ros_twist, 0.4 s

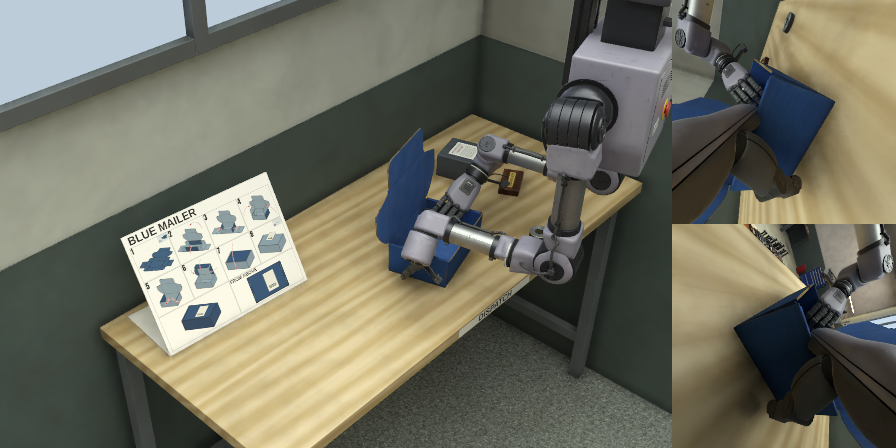R 419 -127 27, 49 11 -86, -13 99 5, 44, tips 15 17 124, 23 77 125, 5 77 125, -13 77 122, -34 77 110. L 419 119 27, 49 -10 -86, 11 99 -5, 44, tips 15 -17 124, 23 -76 126, 5 -76 125, -13 -77 121, -34 -77 110. Base. Camera -286 1792 1451, 39 -71 -58, -88 -48 -1

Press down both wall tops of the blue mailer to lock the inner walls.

right_twist: {linear: {x: 0.000, y: 0.000, z: 0.035}, angular: {x: 0.00, y: 0.03, z: 0.01}}
right_gripper: {position: 0.044}
right_thumb: {thumb_x: 0.000, thumb_y: 0.000, thumb_z: 0.000}
right_index: {index_x: 0.000, index_y: 0.000, index_z: 0.000}
right_middle: {middle_x: 0.000, middle_y: 0.000, middle_z: 0.000}
right_ring: {ring_x: 0.000, ring_y: 0.000, ring_z: 0.000}
right_little: {little_x: 0.000, little_y: 0.000, little_z: 0.000}
left_twist: {linear: {x: 0.000, y: 0.000, z: 0.033}, angular: {x: 0.00, y: 0.03, z: -0.01}}
left_gripper: {position: 0.043}
left_thumb: {thumb_x: 0.000, thumb_y: 0.000, thumb_z: 0.000}
left_index: {index_x: 0.000, index_y: 0.000, index_z: 0.000}
left_middle: {middle_x: 0.000, middle_y: 0.000, middle_z: 0.000}
left_ring: {ring_x: 0.000, ring_y: 0.000, ring_z: 0.000}
left_little: {little_x: 0.000, little_y: 0.000, little_z: 0.000}
cmd_vel: {linear: {x: 0.000, y: 0.000}, angular: {z: 0.000}}
